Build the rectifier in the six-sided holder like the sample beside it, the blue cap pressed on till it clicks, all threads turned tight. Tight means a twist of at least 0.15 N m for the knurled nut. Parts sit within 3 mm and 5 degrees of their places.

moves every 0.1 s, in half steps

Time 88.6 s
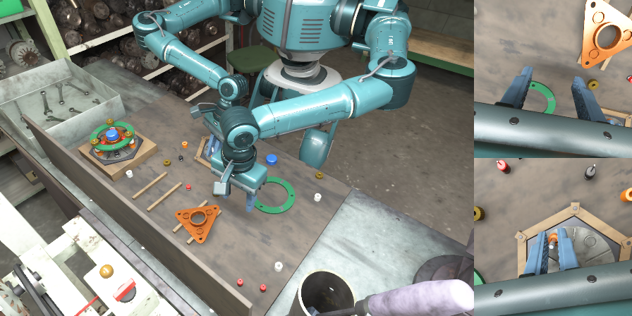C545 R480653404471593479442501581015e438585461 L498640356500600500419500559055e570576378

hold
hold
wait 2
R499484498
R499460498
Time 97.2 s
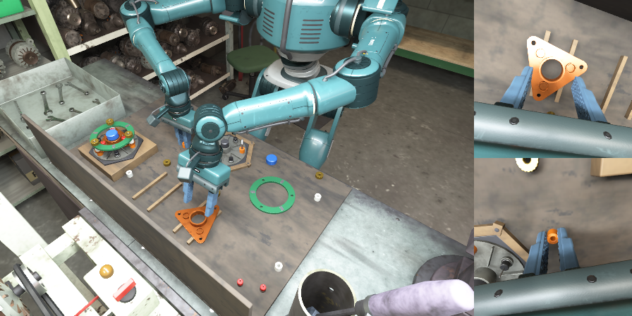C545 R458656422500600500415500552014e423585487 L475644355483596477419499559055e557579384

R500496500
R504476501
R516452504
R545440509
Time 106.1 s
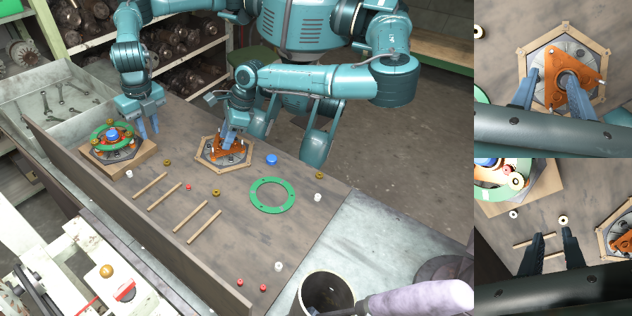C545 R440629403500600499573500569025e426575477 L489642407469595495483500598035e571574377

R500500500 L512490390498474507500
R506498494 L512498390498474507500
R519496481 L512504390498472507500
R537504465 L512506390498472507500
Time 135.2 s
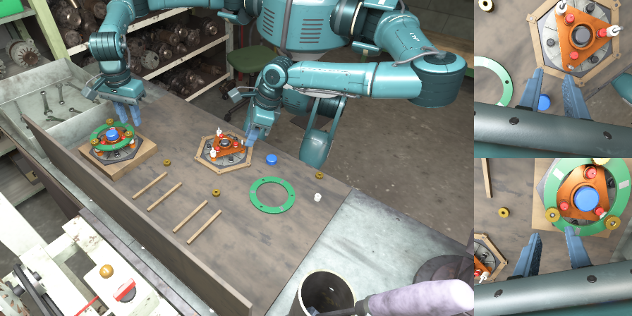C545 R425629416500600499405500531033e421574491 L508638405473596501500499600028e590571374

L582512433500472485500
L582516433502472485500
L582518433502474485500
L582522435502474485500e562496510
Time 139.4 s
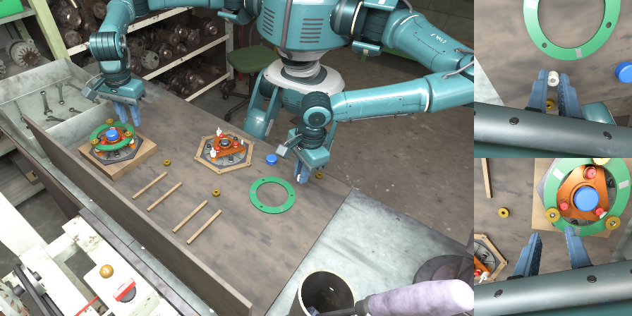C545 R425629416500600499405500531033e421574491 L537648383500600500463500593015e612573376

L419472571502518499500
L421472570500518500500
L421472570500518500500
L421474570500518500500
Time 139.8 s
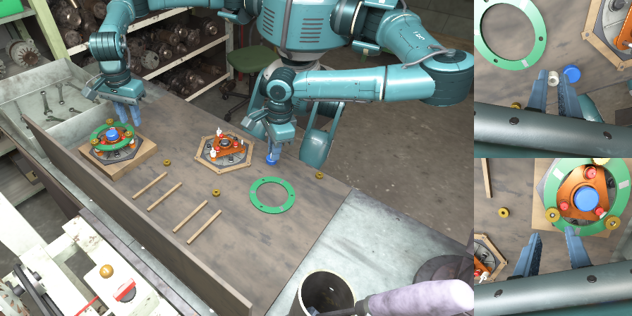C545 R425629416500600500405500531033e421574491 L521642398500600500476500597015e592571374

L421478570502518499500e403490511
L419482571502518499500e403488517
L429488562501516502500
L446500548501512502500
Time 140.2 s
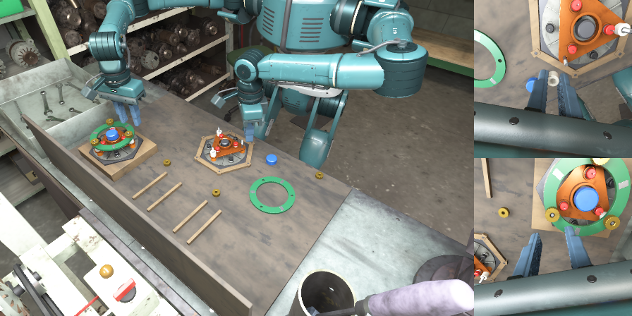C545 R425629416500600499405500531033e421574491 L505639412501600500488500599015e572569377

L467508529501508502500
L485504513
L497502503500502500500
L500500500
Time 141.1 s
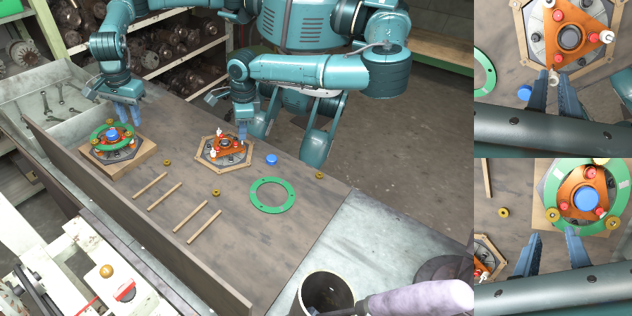C545 R425629416500600499405500531033e421574491 L502641414500600501491499600015e567570379

L502520499
L500524500
L500530500
L500530500
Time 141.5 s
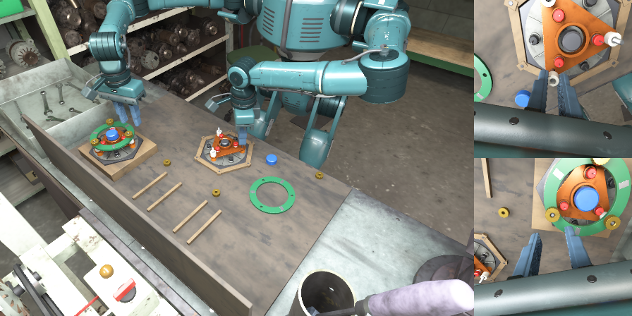C545 R425629416500600499405500531033e421574491 L502646414500600501491499600015e566573379

L500524500
L500518500
L500510500
L500504500
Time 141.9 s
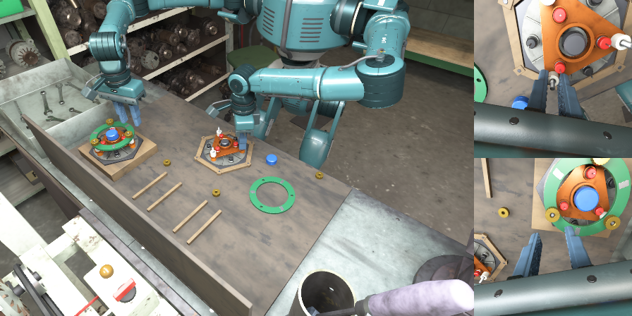C545 R425629416500600499405500531033e421574491 L502650414500600501491499600015e566575379

hold
hold
L500502500500500500510
L500502500500500500507
hold
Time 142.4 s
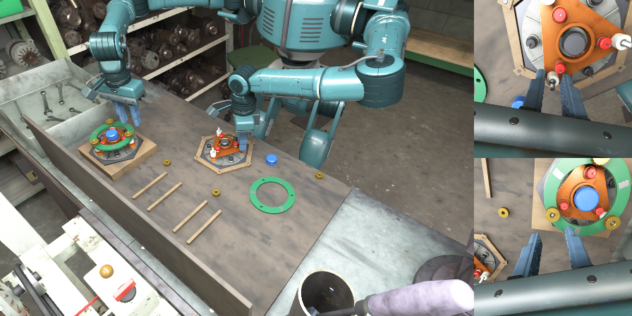C545 R425629416500600499405500531033e421574491 L502650414500600501491499600022e566576379

hold
L500486500
L500464500
L508450485498494501500
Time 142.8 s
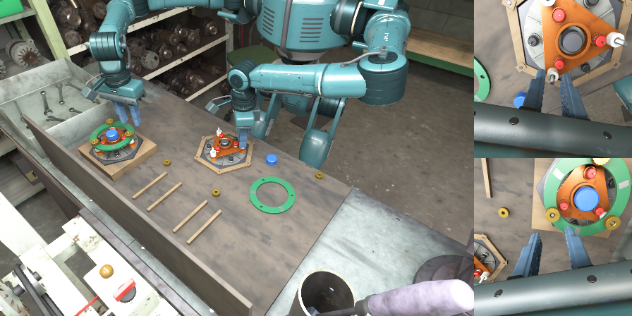C545 R425629416500600499405500531033e421574491 L502645414500600501490499600022e566574379

L522450458498486501500
L536466433500480500509
L545490415500476500500
L548510410500476500500
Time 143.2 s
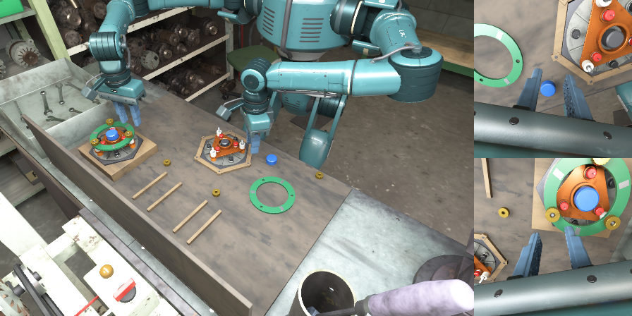C545 R425629416500600499405500531033e421574491 L510640399499600500475500597031e578570376

L547520408499476498500
L548524410499476498500
L548524410500476500500e560504496
Re500498500 L548524410500476500500
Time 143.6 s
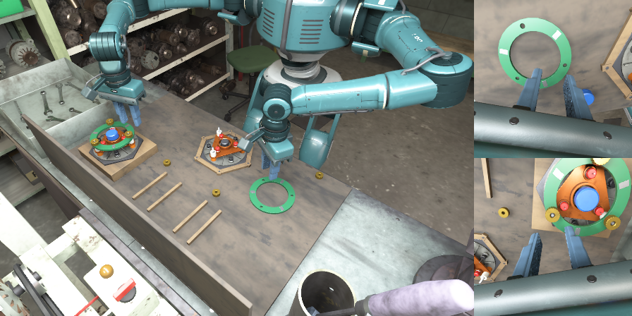C545 R425630416500600500405500531033e421575492 L520645380499600500459499591031e591572374

L546522411500476500500
L540524421498480501500
L532528442499484498500
L519518465499490498500
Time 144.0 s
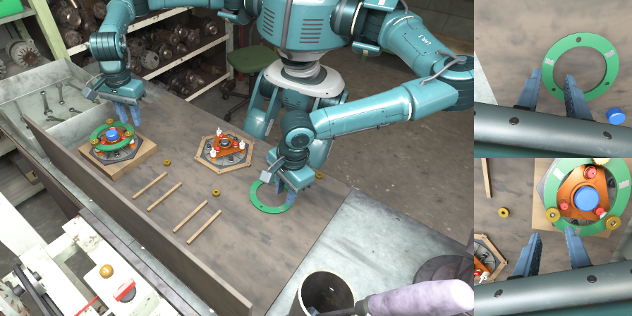C545 R425630416500600500405500531033e421574491 L528650366500600500446500584031e599573374

L508508485
hold
hold
hold
L498506501
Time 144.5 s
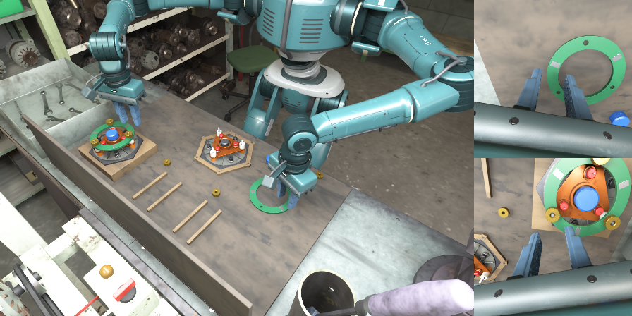C545 R425629416500600500405500531033e421574491 L528651364500600500446500584031e600574374

L498514501
L498528501
L499536498
L499532498
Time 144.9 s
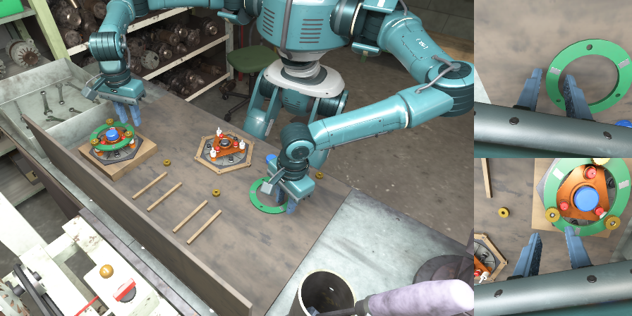C545 R425629416500600499405500531033e421574491 L528657364500600500446500584031e598577374

L500518500
L498506501
L500502500
hold
L500500500500500500469
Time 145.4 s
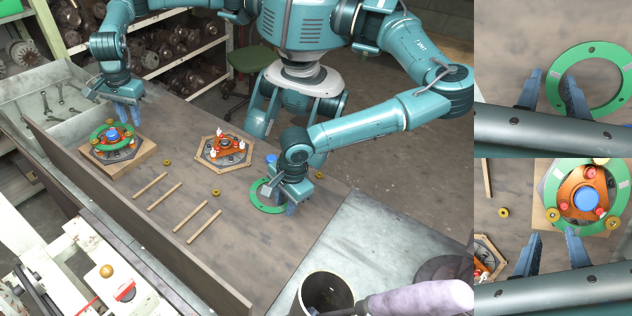C545 R425629416500600499405500531033e421574491 L528658364500600500446500584031e598578374

hold
hold
hold
L500496500
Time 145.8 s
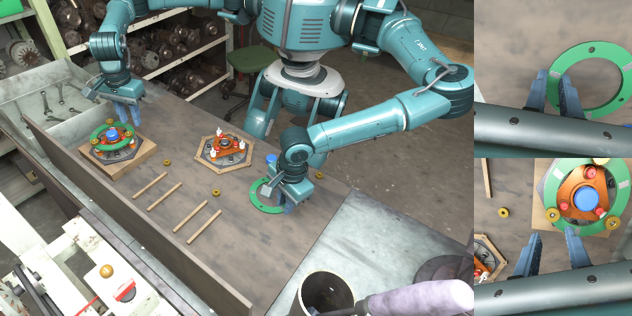C545 R425629416500600499405500531033e421574491 L528658364500600500446500584017e598578374

L501478502
L497454505
L484436522
L468430539500502500500
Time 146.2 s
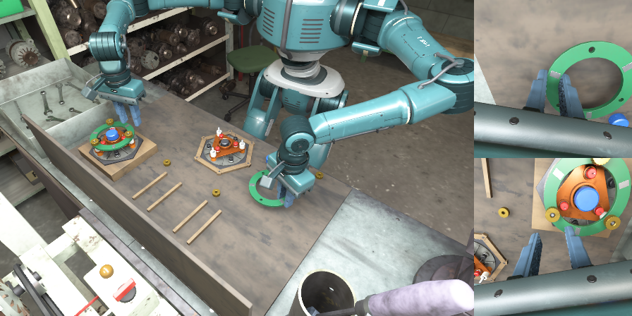C545 R425629416500600500405500531033e421574491 L527650366500600500446500584017e598574374

L453438558
L445454571502502499500
L440470577
L439478580502502499500
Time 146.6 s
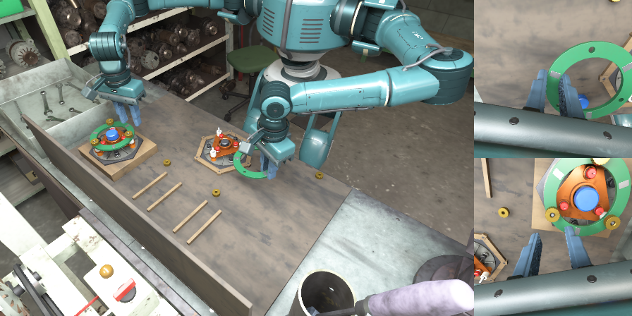C545 R425629416500600500405500531033e421574491 L516640380501600500447500585017e589570374

L437482580
L437486580500502500500
L438496578e424492519
L441504575501502502500
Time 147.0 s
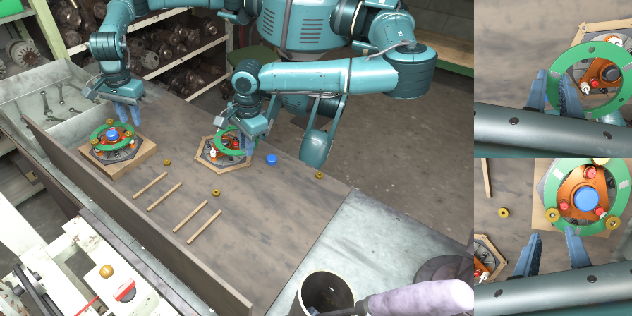C545 R425630416500600500405500531033e421574491 L502637397501600500448500586017e573568377

L455518558
L471526536
L488520516502502499500
hold
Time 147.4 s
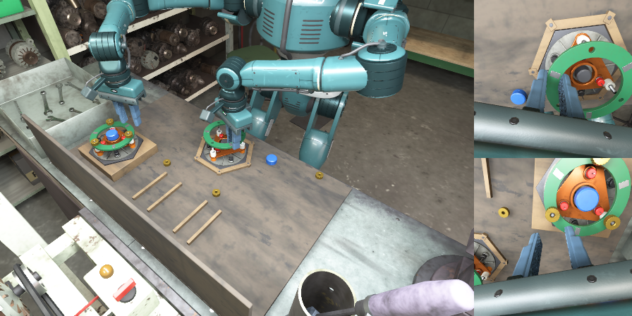C545 R425629416500600500405500531033e421574491 L496641405501600501449500586017e564570380

L500500500
hold
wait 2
L502500499
hold
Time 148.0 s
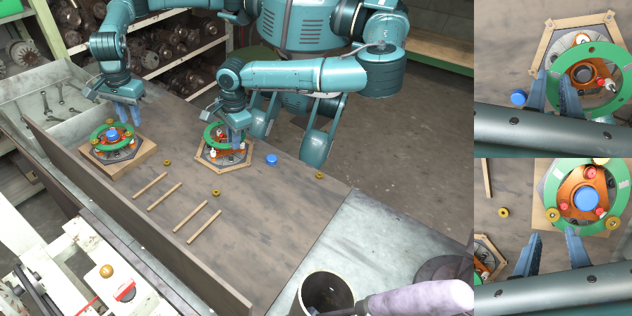C545 R425629416500600499405500531033e421574491 L496641405501600501450500586017e564570380

hold
hold
L499506498
L501510496499500502500
L501514498
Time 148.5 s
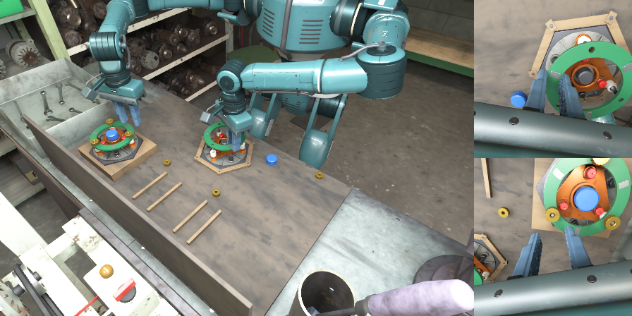C545 R425629416500600500405500531033e421574491 L496643405500600500449500586017e565571380

L500518500
L500522500
L500522500
L500518500
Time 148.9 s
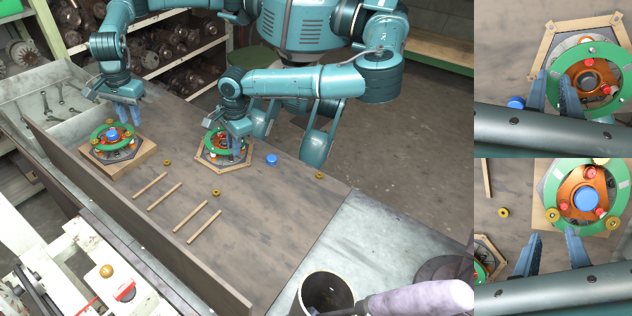C545 R425629416500600500405500531033e421574491 L496647405500600500449500586017e565573380

L500512500
L502508499
hold
hold
hold
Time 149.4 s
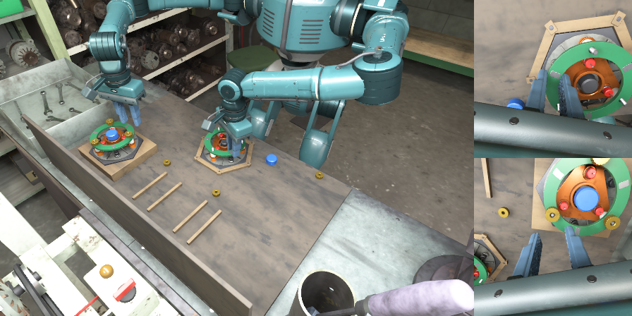C545 R425629416500600499405500531033e421574491 L496648405500600500449499586017e564574380

L500502500499500498510
L500502500499500498508
hold
hold
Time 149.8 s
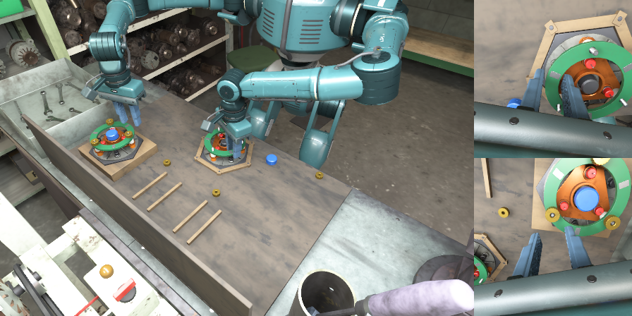C545 R425629416500600500405500531033e421574491 L496648405501600500449500586025e564574380

L502488499
L502468499
L519456500501498502519
L549458504501494502500
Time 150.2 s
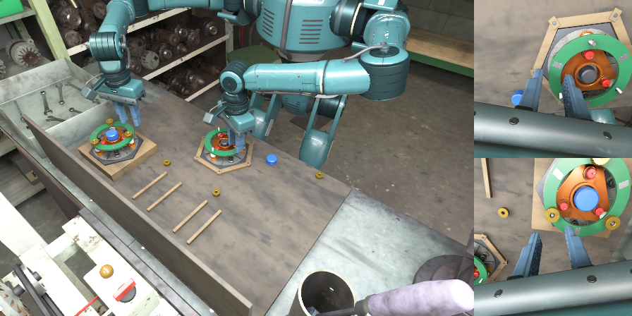C545 R425630416500600499405500531033e421574491 L499642405500600500448500586032e566571379

L576470504500492500500
L591490503500494500500
L591514503500494500500
L583534504499494498500
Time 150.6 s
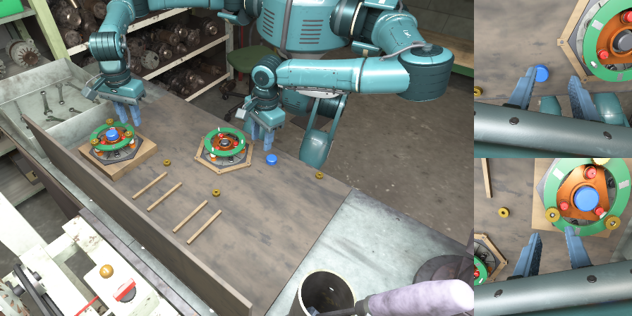C545 R425629416500600499405500531033e421574491 L517641406499600500444500583044e582569375

L562546504499494498500e548512492
L534548502
L513536500500498500500
L504518501
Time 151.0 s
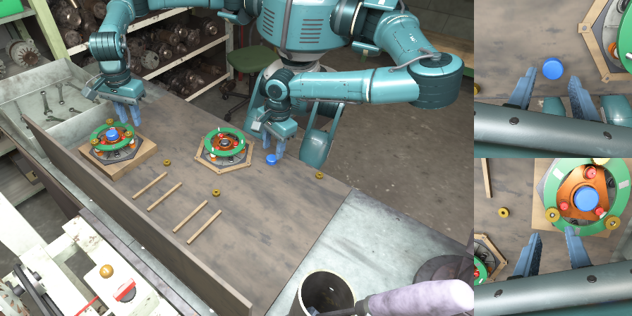C545 R425630416500600500405500531033e421574491 L524650406500600500442500582044e588572374

hold
hold
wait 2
L498506501
L498514499
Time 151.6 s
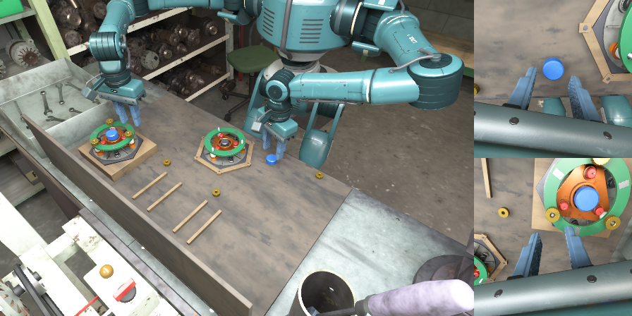C545 R425629416500600500405500531033e421574491 L524650406500600500442500582044e588573374

L498526499
L500536500
L500532500
L500518500
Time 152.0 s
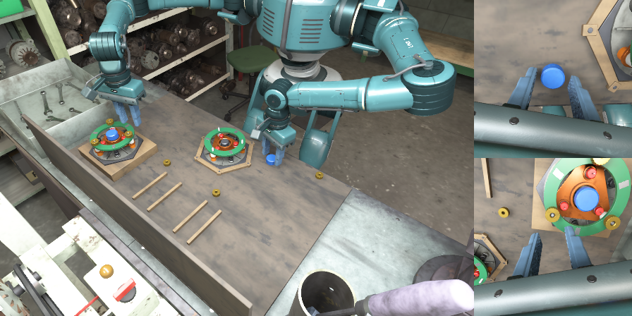C545 R425629416500600500405500531033e421574491 L524656406500600500442500582044e587576374

L500506500
hold
hold
L500500500500500500460
L500500500500500500460
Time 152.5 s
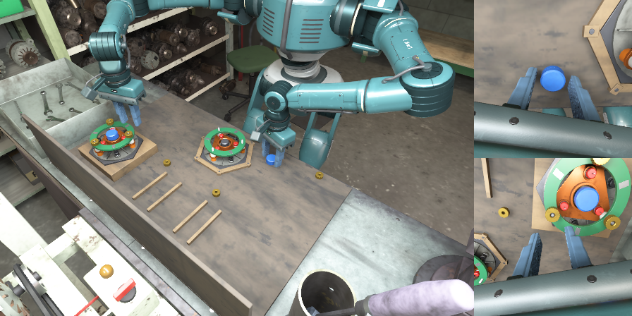C545 R425629416500600499405500531033e421574491 L524657406500600500442500582044e587577374

L500500500500500500460
L500500500500500500465
hold
hold
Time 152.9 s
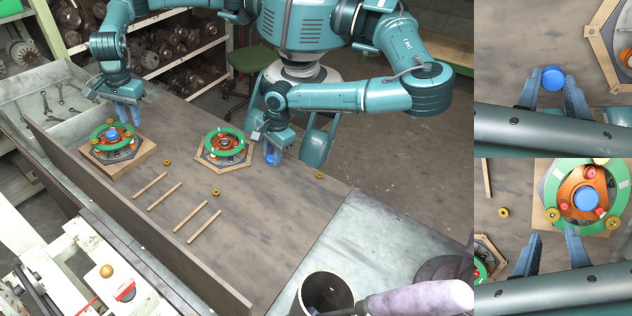C545 R425629416500600499405500531033e421574491 L524657406500600500442500582030e587577374

L500488500500498500500
L500468500500496500500
L489444504500494500500
L471428509502490499500
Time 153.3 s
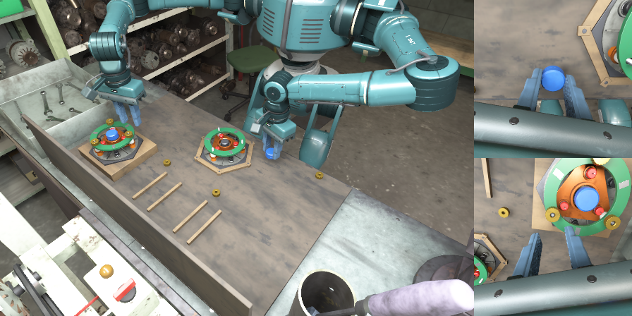C545 R425629416500600500405500531033e421574491 L522649407499600500439500579030e587574374

L450426515501486498500
L431440521499484498500
L415456524500484500500
L410468526502486499500e414482526
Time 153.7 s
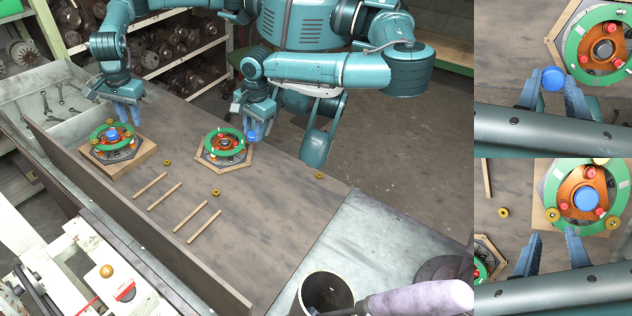C545 R425629416500600500405500531033e421574491 L507637411501600500431500572030e574568377

L410484526502486499500
L410504526501486502500
L429524522501486502500
L460538512501490502500
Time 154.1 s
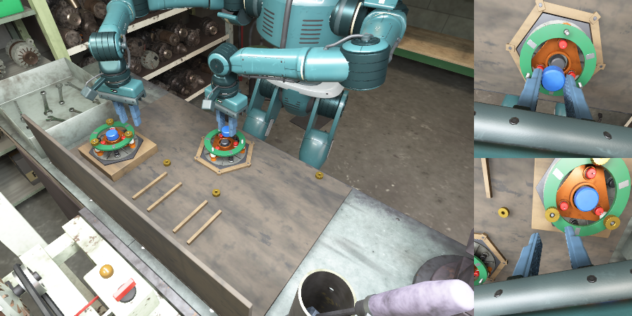C545 R425629416500600499405500531033e421574491 L490639416501600501424500565030e558569383

L485536505498494501500
L496520499
hold
hold
hold
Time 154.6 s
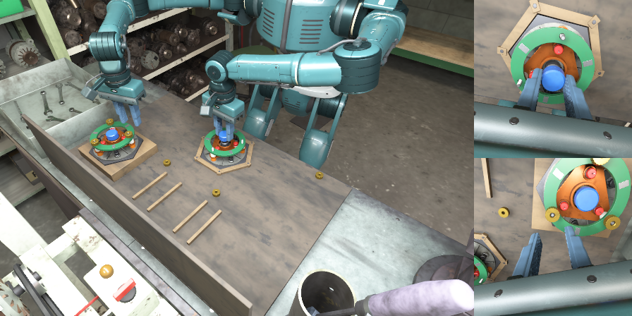C545 R425629416500600499405500531033e421574491 L489642416501600500423501563030e555571384

L500508500501500502500
L500518500499500502500
L502522499
L500518500
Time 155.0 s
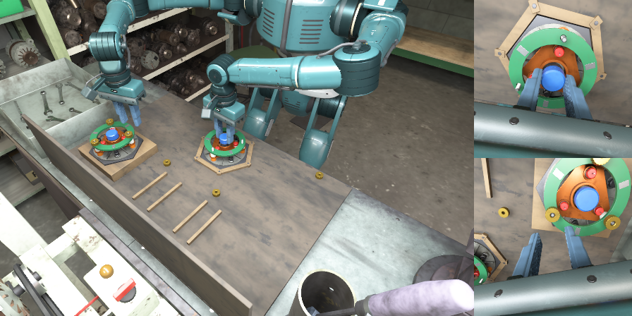C545 R425629416500600500405500531033e421574491 L489645416500600500423500563030e555573384

L500512500
L500508500
hold
hold
L500504500500500500510
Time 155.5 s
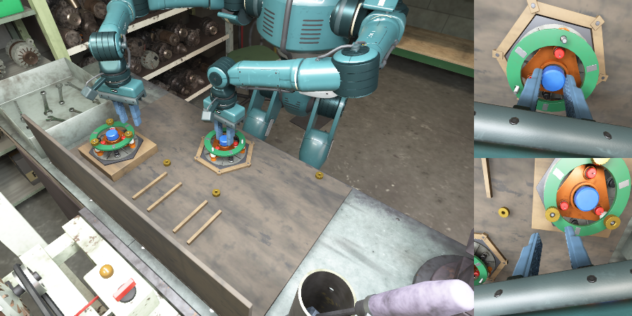C545 R425629416500600499405500531033e421574491 L489647416500600500423500563030e555573384

L500504500500500500508
hold
hold
L500496500
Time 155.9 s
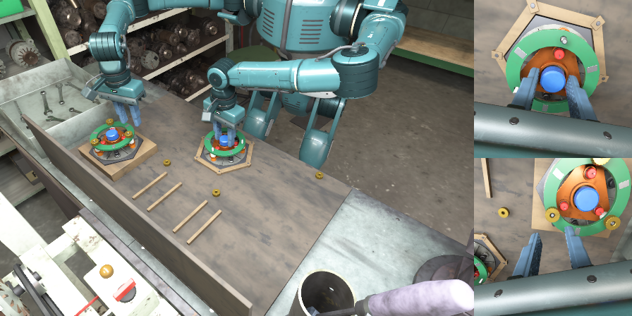C545 R425630416500600500405500531033e421574491 L489647416500600500423500563038e555574384

L500488500
L500482500
L500480500
L500484500502500499500
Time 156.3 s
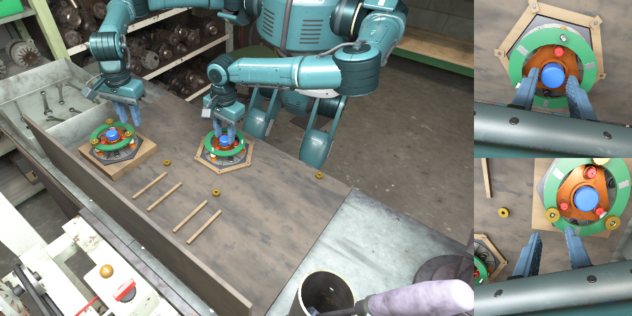C545 R425629416500600499405500531033e421574491 L489644416500600500423500563038e555572384

L500490500
L499496498501500498500
hold
hold
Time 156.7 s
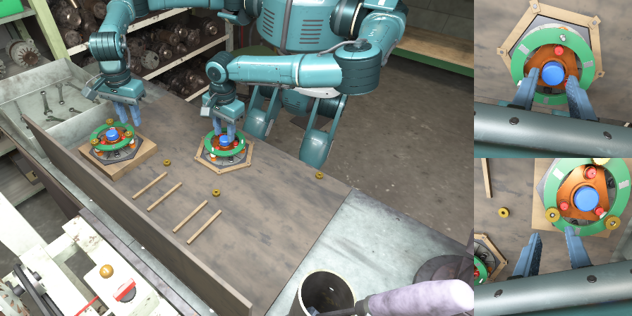C545 R425629416500600499405500531033e421574491 L489643416501600501423500563038e555572384

hold
L500500500500500500475
hold
hold
hold
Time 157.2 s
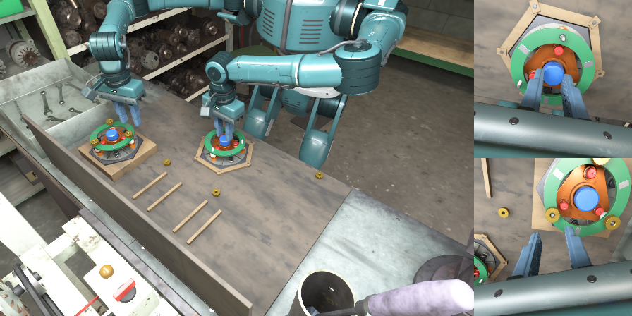C545 R425629416500600499405500531033e421574491 L489643416501600501423500563020e555572384

hold
hold
L500504500
L500510500
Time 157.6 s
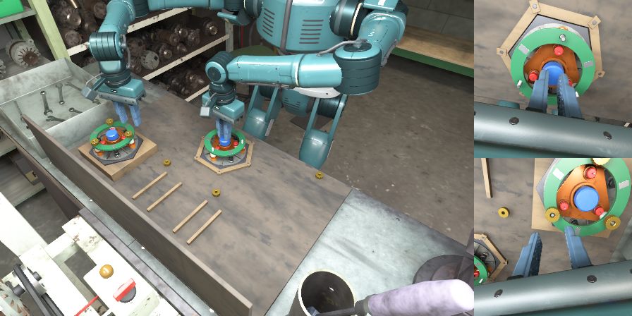C545 R425629416500600499405500531033e421574491 L489643416501600501423500563013e555572384

L500514500
L500516500
L500520500
L500526500
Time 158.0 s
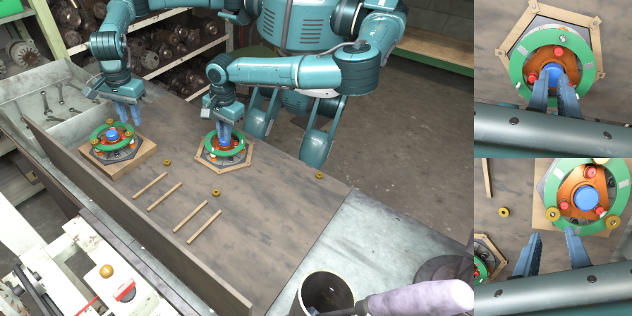C545 R425629416500600499405500531033e421574491 L489644416500600500423500563013e555572384

L502532501
L502536499
L502538499
L502540499
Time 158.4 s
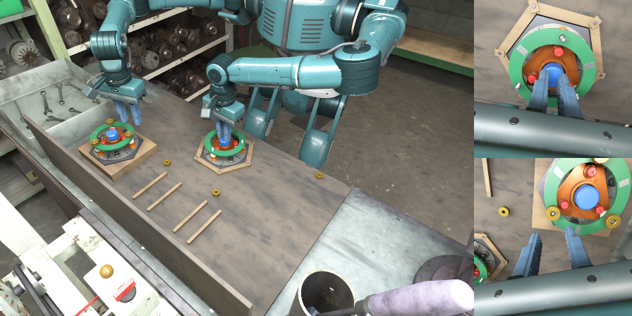C545 R425629416500600499405500531033e421574491 L489644416500600500423500563013e555573384

L502536499
L502526499
L502514499
L502502499
L500494500
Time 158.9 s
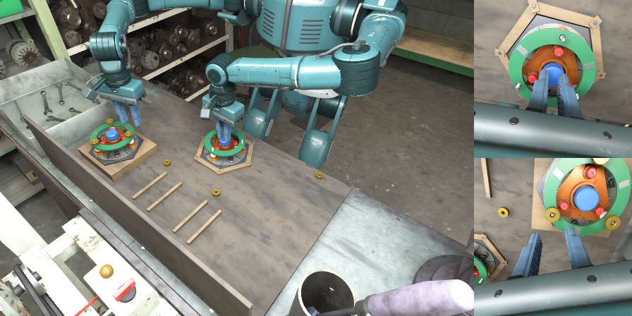C545 R425630416500600500405500531033e421574491 L489644416501600501423500564013e555573384

L500486500
L500484500
hold
hold
